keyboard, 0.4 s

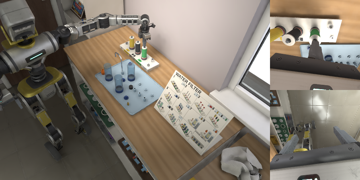R -611 814 580, 0 100 0, -67 0 -74, 110. L 74 946 1322, 2 100 0, 42 -1 -91, 0. Base. Camera 1111, 0 74 67, 100 0 0

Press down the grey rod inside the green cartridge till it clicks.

L> d1 r14
